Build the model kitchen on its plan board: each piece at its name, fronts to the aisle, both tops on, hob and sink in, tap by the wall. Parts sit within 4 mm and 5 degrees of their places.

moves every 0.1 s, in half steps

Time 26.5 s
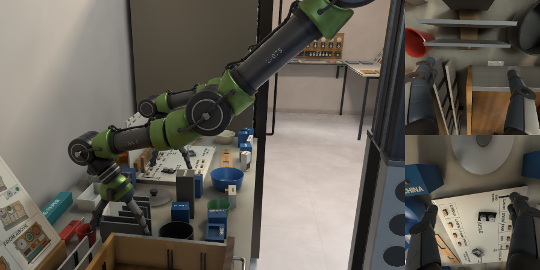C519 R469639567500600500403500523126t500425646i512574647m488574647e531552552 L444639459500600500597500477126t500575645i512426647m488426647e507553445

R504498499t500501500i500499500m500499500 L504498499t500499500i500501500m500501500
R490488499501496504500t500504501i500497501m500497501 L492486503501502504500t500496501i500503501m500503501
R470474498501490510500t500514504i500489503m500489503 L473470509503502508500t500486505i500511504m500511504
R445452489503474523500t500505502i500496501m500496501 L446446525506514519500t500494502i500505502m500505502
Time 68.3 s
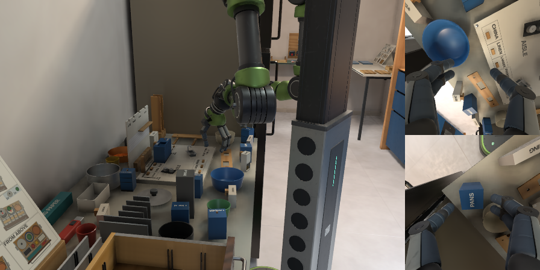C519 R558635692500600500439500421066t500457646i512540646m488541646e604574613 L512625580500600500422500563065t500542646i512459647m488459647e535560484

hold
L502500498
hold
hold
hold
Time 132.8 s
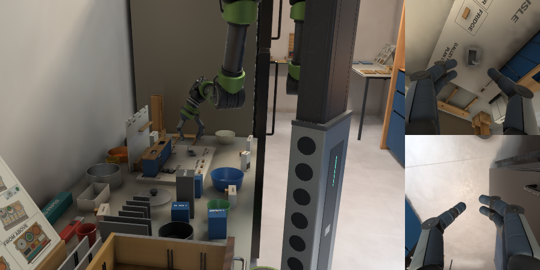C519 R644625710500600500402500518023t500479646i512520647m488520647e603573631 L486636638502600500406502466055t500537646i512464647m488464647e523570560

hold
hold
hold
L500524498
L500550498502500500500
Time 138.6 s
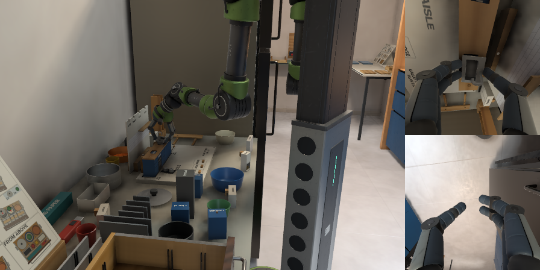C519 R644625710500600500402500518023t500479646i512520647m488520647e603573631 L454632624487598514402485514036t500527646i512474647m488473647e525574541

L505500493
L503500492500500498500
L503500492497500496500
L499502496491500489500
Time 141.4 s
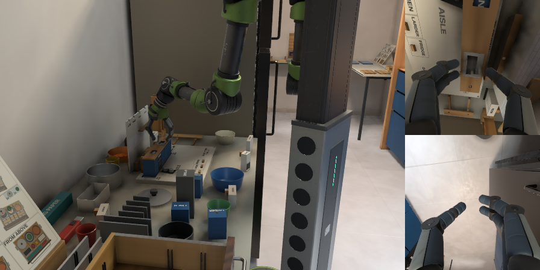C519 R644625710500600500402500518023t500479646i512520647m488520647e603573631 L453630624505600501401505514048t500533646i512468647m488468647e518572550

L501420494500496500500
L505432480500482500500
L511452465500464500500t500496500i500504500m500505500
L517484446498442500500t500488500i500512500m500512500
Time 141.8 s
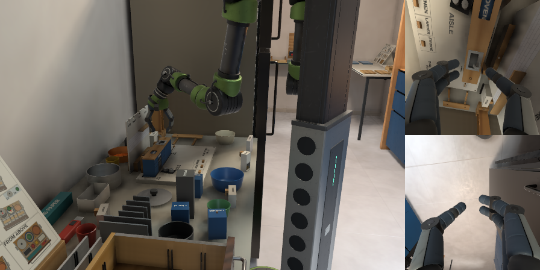C519 R644625710500600500402500518023t500479646i512520647m488520647e603573631 L454620621505600501400505503045t500532646i512469647m488470647e518572549

L523510432498424500500t500498500i500501500m500502500
L524528422498414502500t500498499i500502499m500502499
L527534419498410502500t500495500i500505500m500505500
L525536419498410502500t500496500i500503500m500504500
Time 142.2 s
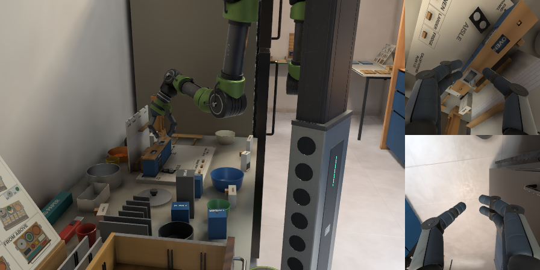C519 R644625710500600500402500518023t500479646i512520647m488520647e603573631 L458624609504600503409505459032t500525645i512475647m488476647e521573545

L527536417498408502500
L525538417498408502500i500501500
L527540419498410500500t500498500i500502500m500502500
L522554424498416500500t500497500i500503500m500503500
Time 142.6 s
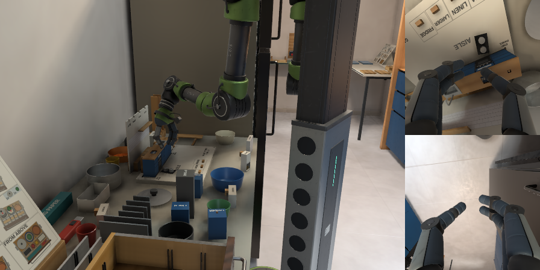C519 R644625710500600500402500518023t500479646i512520647m488520647e603573631 L462630597502600504440504420028t500523645i512477647m488478647e524574541

L521568434498428500500t500498500i500501500m500502500
L514570453498450500500t500498500i500501500m500502500
L508560473t500499500i500502500
L504544488
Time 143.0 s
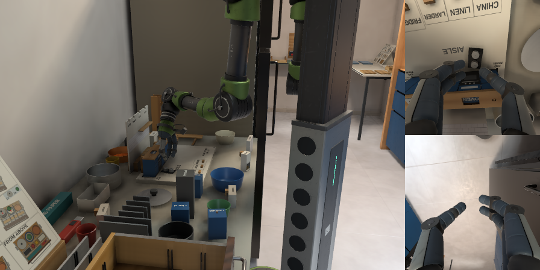C519 R644625710500600500402500518023t500479646i512520647m488520647e603573631 L464640590501600503463503407024t500521645i512479647m488480647e525574539

L501528494500496500500
hold
Lm500499500
hold
hold
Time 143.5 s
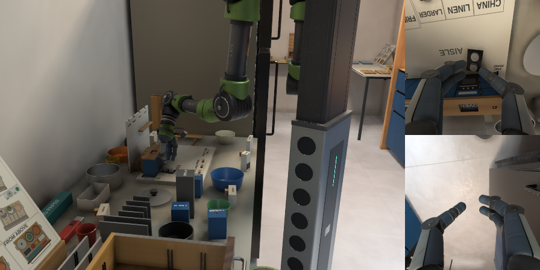C519 R644625710500600500402500518023t500479646i512520647m488520647e603573631 L464643590501600503464503407024t500521645i512480647m488480647e525574539

L502520498
L502540498
L502550498
L500548498
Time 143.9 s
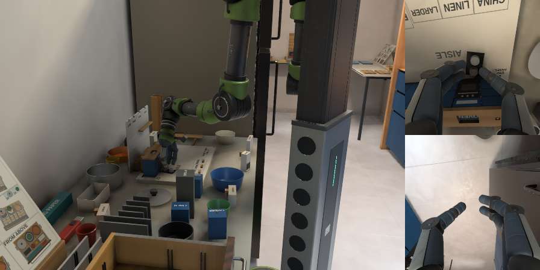C519 R644625710500600500402500518023t500479646i512520647m488520647e603573631 L465649590501600503464503407024t500521645i512480647m488480647e524574539

L500532498502500500500
hold
L501506496
Lt500496500i500504500m500505500
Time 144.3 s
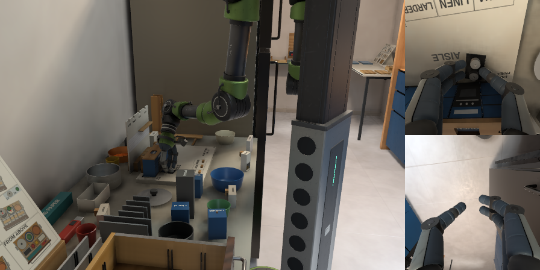C519 R644625710500600500402500518023t500479646i512520647m488520647e603573631 L464652590501600504464504407024t500521645i512480647m488480647e524574540

Lt500495500i500505500
Lt500495500i500505500m500505500
Lt500495500i500505500m500506500
Lt500499500i500502500m500506500
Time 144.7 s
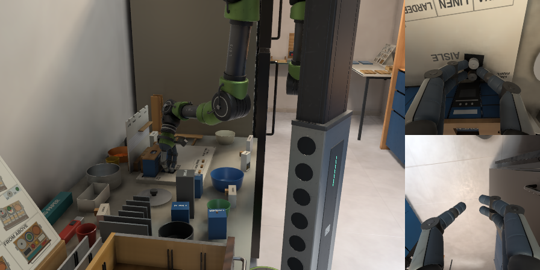C519 R644625710500600500402500518023t500479646i512520647m488520647e603573631 L464652590501600504464504407012t500515646i512486647m488486647e524574540

Lt500499499m500501499
Lt500496498i500504498m500503498
Lt500494498i500505498m500504498
L500498498t500495499i500504499m500503499
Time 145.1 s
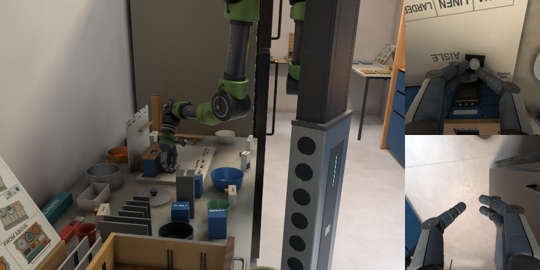C519 R644625710500600500402500518023t500479646i512520647m488520647e603573631 L464652590501600504464504407009t500513645i512487646m488488646e524574540

L500490498
L500480498
L500472498m500503499
L500468498
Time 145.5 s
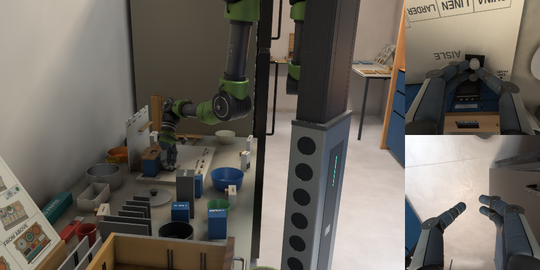C519 R644625710500600500402500518023t500479646i512520647m488520647e603573631 L464649590501600504464504407009t500513645i512487646m488488646e524574539

L500474498
hold
L500492498i500504499
Lt500496499
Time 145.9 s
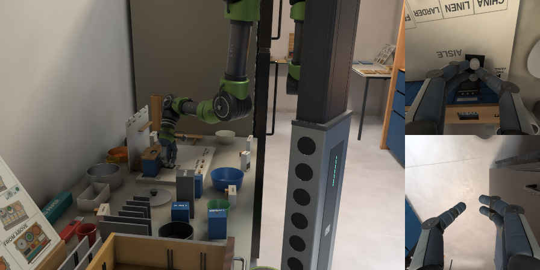C519 R644625710500600500402500518023t500479646i512520647m488520647e603573631 L464646590501600504464504407008t500513645i512487646m488488646e525574539

Lm500504499
Lt500495498
Li500504498
Li500505498
L502496496t500495498
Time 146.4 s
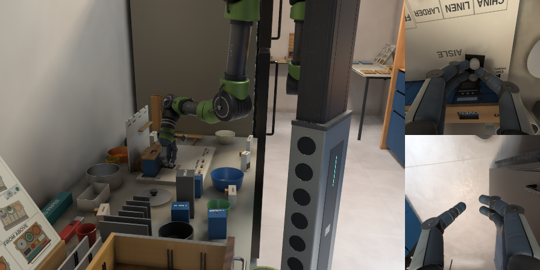C519 R644625710500600500402500518023t500479646i512520647m488520647e603573631 L464646590501600504464504407008t500513645i512487646m488488646e525574539

L513482496m500505498
L521460495
L523424495504504502500
L517398494505508507500
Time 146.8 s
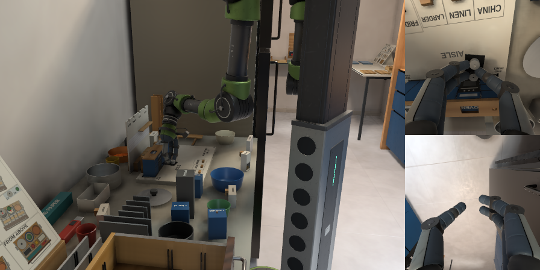C519 R644625710500600500402500518023t500479646i512520647m488520647e603573631 L467641589501600504464504407008t500513645i512488646m488488646e527574537

L502394498503526506500
L488410502499544504500
L475440507498560502500
L468468510498568504500
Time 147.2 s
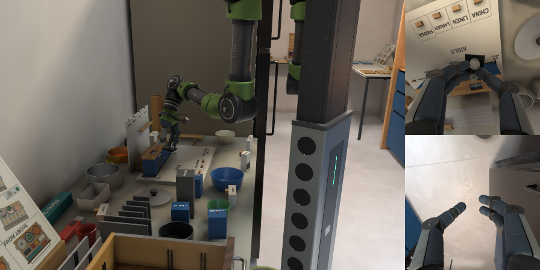C519 R644625710500600500402500518023t500479646i512520647m488520647e603573631 L466626590499600505447504415008t500513645i512488646m488488646e529574534

L466486510499572506500
L467494508501574508500
L467496508501574510500
L467496508500574512500
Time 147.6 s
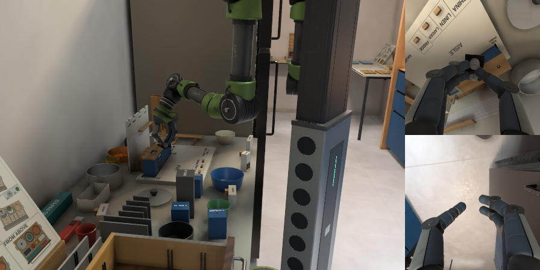C519 R644625710500600500402500518023t500479646i512520647m488520647e603573631 L460625592498600506418502443008t500513645i512488646m488488646e531574532

L467496508500574512500
L467498508500574512500
L466498510500572512500
L466498510498572512500
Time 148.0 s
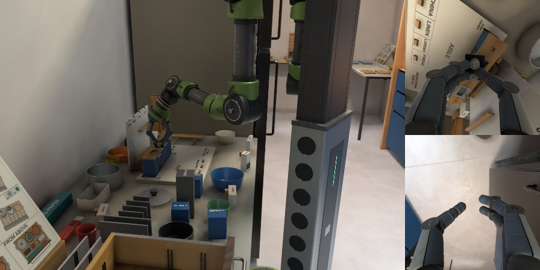C519 R644625710500600500402500518023t500479646i512520647m488520647e603573631 L455624594495600507402496480008t500513645i512488646m488488646e533574529

L469504508498568512500
L471512506499562510500
L479524503499544508500
L488532500
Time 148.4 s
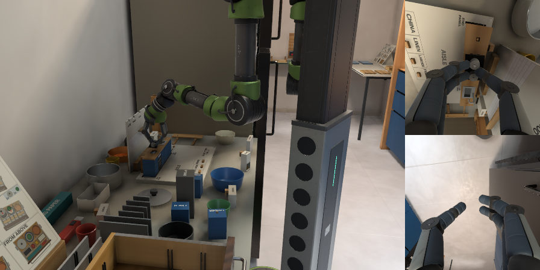C519 R644625710500600500402500518023t500479646i512520647m488520647e603573631 L450626595492599508401491514008t500513645i512488646m488488646e534574529

L496528499
L500518498
hold
hold
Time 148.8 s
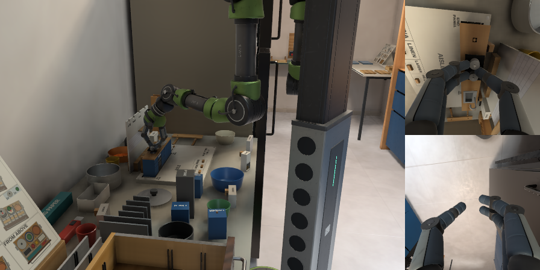C519 R644625710500600500402500518023t500479646i512520647m488520647e603573631 L450630596491599508402490519008t500513645i512488646m488488646e534574529

hold
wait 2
L501502496496500501500
L501502496492500501500
L500504498
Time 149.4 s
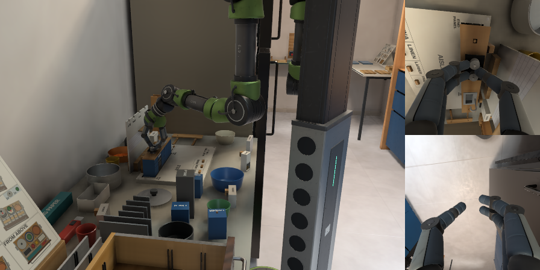C519 R644625710500600500402500518023t500479646i512520647m488520647e603573631 L450630595491599506402490519008t500513645i512488646m488488646e534574529

L500506498
hold
L502504496
L505502493
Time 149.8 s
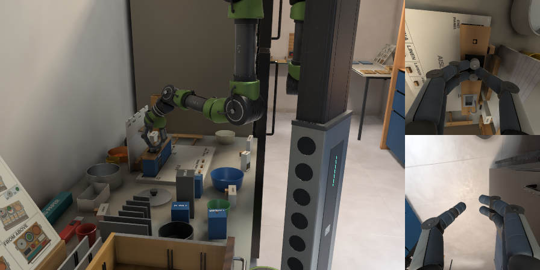C519 R644625710500600500402500518023t500479646i512520647m488520647e603573631 L450631595491599504402490519008t500513645i512488646m488488646e534574529

L507500489
L505500491498500498500
L501500494495500495500
L498502500491500491500
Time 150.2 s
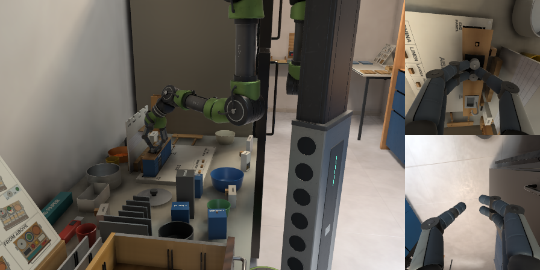C519 R644625710500600500402500518023t500479646i512520647m488520647e603573631 L450631594492600503402492519008t500513645i512488646m488488646e534574529

L496502501488500486500
L496504503486500486500
L496504503488500486500
L498504502491500491500
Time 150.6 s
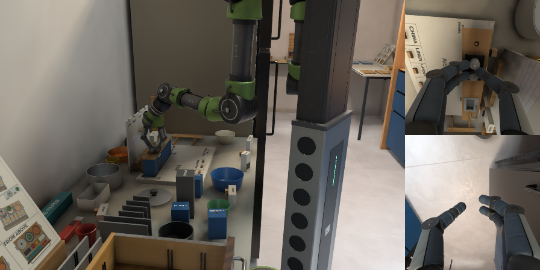C519 R644625710500600500402500518023t500479646i512520647m488520647e603573631 L450632595500600496402500519008t500513645i512488646m488489646e530574533

L498506502
hold
hold
hold
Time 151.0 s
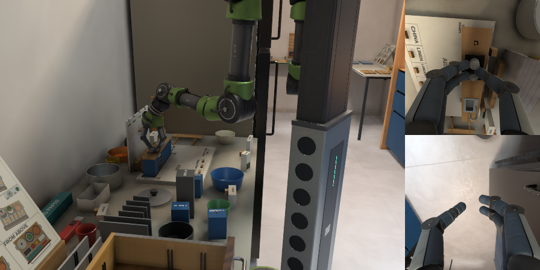C519 R644625710500600500402500518023t500479646i512520647m488520647e603573631 L449632595501600494402502519007t500512645i512487646m488488646e528574535

hold
hold
L501496496
L501488496504500501500
L502486496511500507500
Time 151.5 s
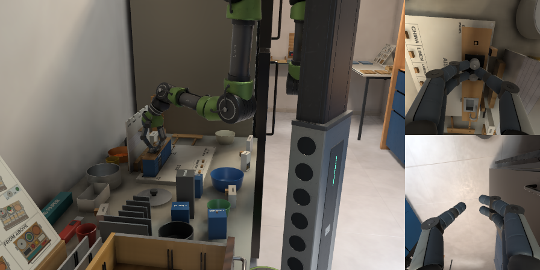C519 R644625710500600500402500518023t500479646i512520647m488520647e603573631 L449631595501600495402502519008t500513645i512488646m488488646e528574535

L502486498518502514500
L504490497520502517500
L504494497518502516500
hold
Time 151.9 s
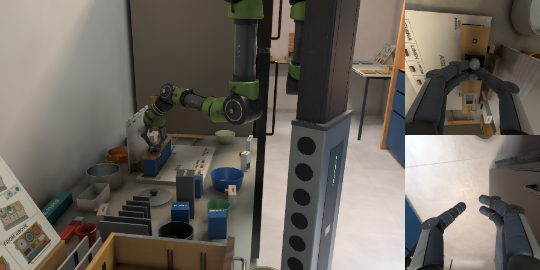C519 R644625710500600500402500518023t500479646i512520647m488520647e603573631 L450630595492600505402492520008t500513645i512488646m488488646e533574530

L500498498507500507500
hold
hold
L500500498502500500500
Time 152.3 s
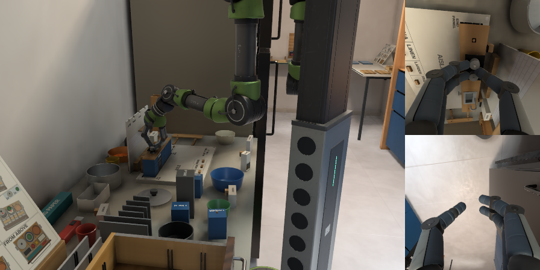C519 R644625710500600500402500518023t500479646i512520647m488520647e603573631 L449630596490599507403489519008t500513645i512488646m488488646e534574529

hold
hold
hold
hold
L501500496498498500500
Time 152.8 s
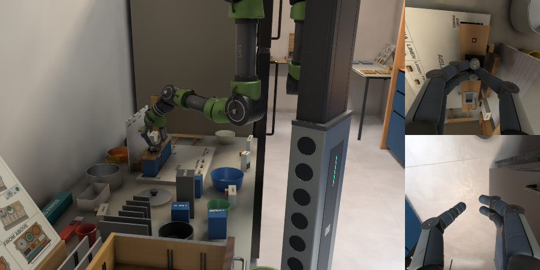C519 R644625710500600500402500518023t500479646i512520647m488520647e603573631 L450630596491599507402489519008t500513645i512488646m488488646e535574528

L502502496496496499500
L502504496
L502506496
hold
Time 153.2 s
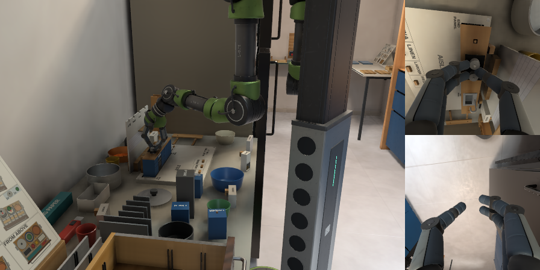C519 R644625710500600500402500518023t500479646i512520647m488520647e603573631 L450631595491599505402490518008t500513645i512488646m488488646e534574529

L503504494
L505502493
L505500491
L505500493498500498500
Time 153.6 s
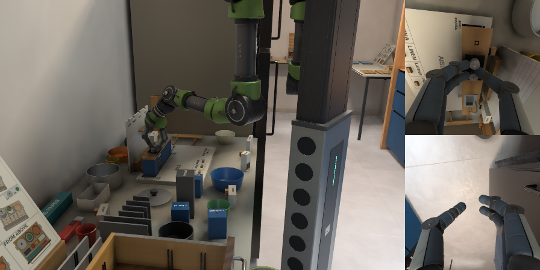C519 R644625710500600500402500518023t500479646i512520647m488520647e603573631 L450631595491599505402490518008t500513645i512488646m488488646e535574528

L503500494495500495500
L498502498491500491500
L496502501487500488500
L496502503486500486500
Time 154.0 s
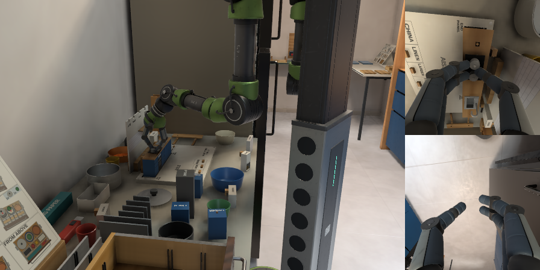C519 R644625710500600500402500518023t500479646i512520647m488520647e603573631 L450632594495600500402495518008t500513645i512488646m488488646e533574530

L496504501488500486500
L496504501491500489500
L498504502
hold
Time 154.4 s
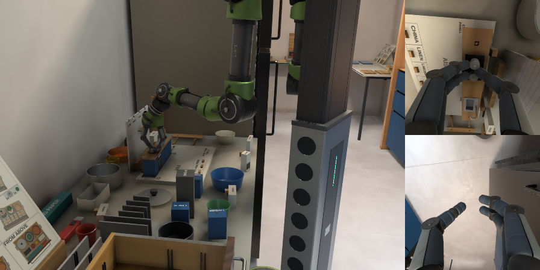C519 R644625710500600500402500518023t500479646i512520647m488520647e603573631 L450632595501600496402502518007t500513645i512488646m488488646e529574534

hold
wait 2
L500504498
hold
hold
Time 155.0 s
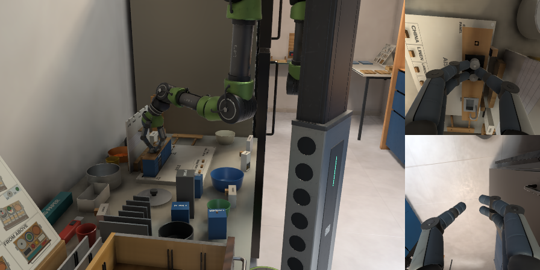C519 R644625710500600500402500518023t500479646i512520647m488520647e603573631 L450632595501600496402502518007t500513645i512488646m488488646e528574534

L500496498
L501488496502500502500
L502484496507500509500
L502486496514502516500
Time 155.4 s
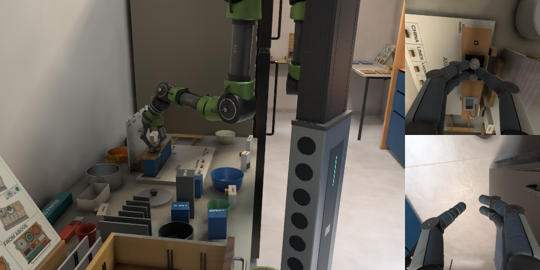C519 R644625710500600500402500518023t500479646i512520647m488520647e603573631 L449631595500600496402501518007t500513645i512488646m488488646e529574534

L504492497516502516500
L502494496516502516500
hold
L500498498507500507500
